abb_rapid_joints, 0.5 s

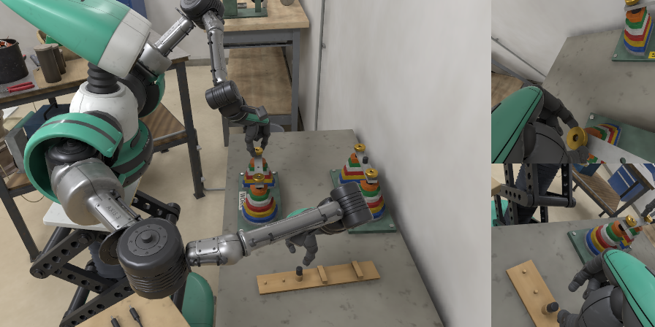R joints 91 53 -78 75 120 -101 -100, 502 -271 904, 0 0 -100, -59 81 0, 15, tips 15 26 124, 15 68 125, 6 43 74, -10 40 66, -21 39 59. L joints 143 17 -118 119 97 -90 139, 423 60 963, 0 0 -100, -64 -77 0, 14, tips 15 -26 124, 15 -65 125, 7 -44 73, -10 -41 65, -22 -39 59. Torso joints 197. Base. Camera 423 -850 1531, -3 83 -56, 100 1 -5
T_ROB_R: MoveAbsJ [91.4,53.5,-78.0,75.5,120.0,-101.1,-100.2], vmax, fine, tool0;
T_ROB_R: g_MoveTo 15.1;
T_ROB_R: Set_thumb [15.1,25.5,124.2];
T_ROB_R: Set_index [15.2,68.0,125.4];
T_ROB_R: Set_middle [6.4,43.2,74.2];
T_ROB_R: Set_ring [-9.7,40.3,66.1];
T_ROB_R: Set_little [-21.4,39.3,59.4];
T_ROB_L: MoveAbsJ [143.0,17.5,-117.8,118.8,97.1,-90.0,139.5], vmax, fine, tool0;
T_ROB_L: g_MoveTo 13.5;
T_ROB_L: Set_thumb [15.2,-25.9,123.8];
T_ROB_L: Set_index [15.3,-65.4,125.3];
T_ROB_L: Set_middle [6.6,-43.5,72.9];
T_ROB_L: Set_ring [-10.0,-40.7,64.6];
T_ROB_L: Set_little [-21.5,-39.0,58.7];
Set_torso [196.6];
Set_base [0.0,0.0,0.0];

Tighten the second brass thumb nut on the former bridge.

T_ROB_R: MoveAbsJ [91.5,53.5,-78.0,75.6,120.0,-101.1,-100.1], vmax, fine, tool0;
T_ROB_R: g_MoveTo 15.6;
T_ROB_R: Set_thumb [14.9,25.1,124.8];
T_ROB_R: Set_index [15.0,68.3,125.4];
T_ROB_R: Set_middle [6.3,43.3,74.1];
T_ROB_R: Set_ring [-9.8,40.3,65.6];
T_ROB_R: Set_little [-21.0,39.5,59.4];
T_ROB_L: MoveAbsJ [145.3,30.2,-119.4,131.1,81.1,-75.5,113.3], vmax, fine, tool0;
T_ROB_L: g_MoveTo 0.0;
T_ROB_L: Set_thumb [17.0,-47.8,117.1];
T_ROB_L: Set_index [18.9,-41.9,117.3];
T_ROB_L: Set_middle [6.6,-43.6,67.0];
T_ROB_L: Set_ring [-9.9,-40.6,58.9];
T_ROB_L: Set_little [-20.1,-40.1,54.4];
